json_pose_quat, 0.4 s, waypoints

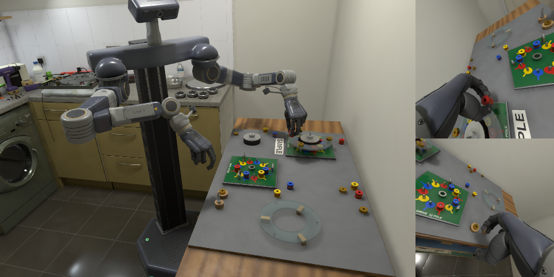R 435 -9 136, 0 0 -100, 87 50 0, 44, tips 15 17 124, 24 76 126, 7 76 125, -10 40 66, -21 39 59. L 421 432 135, 0 1 -100, -96 29 0, 16, tips 15 -31 124, 24 -62 125, 6 -63 125, -10 -43 56, -22 -42 51. Base. Camera 1269 -397 707, -80 40 -45, 47 88 -6
{"right": {"position": [0.435, -0.009, 0.136], "rotation": [0.002, 0.501, 0.865, 0.000], "gripper": 0.044, "thumb": [0.015, 0.017, 0.124], "index": [0.024, 0.076, 0.126], "middle": [0.007, 0.076, 0.125], "ring": [-0.010, 0.040, 0.066], "little": [-0.021, 0.039, 0.059]}, "left": {"position": [0.421, 0.432, 0.135], "rotation": [0.001, -0.597, 0.802, 0.004], "gripper": 0.016, "thumb": [0.015, -0.031, 0.124], "index": [0.024, -0.062, 0.125], "middle": [0.006, -0.063, 0.125], "ring": [-0.010, -0.043, 0.056], "little": [-0.022, -0.042, 0.051]}, "base": [0.000, 0.000, 0.000]}

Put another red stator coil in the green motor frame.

{"right": {"position": [0.435, -0.008, 0.135], "rotation": [0.003, 0.500, 0.866, -0.001], "index": [0.024, 0.076, 0.125], "ring": [-0.010, 0.040, 0.065]}, "left": {"position": [0.448, 0.315, 0.125], "rotation": [0.000, -0.587, 0.810, 0.000], "gripper": 0.000, "thumb": [0.016, -0.044, 0.120], "index": [0.023, -0.057, 0.123], "middle": [0.006, -0.056, 0.122], "little": [-0.021, -0.042, 0.051]}}
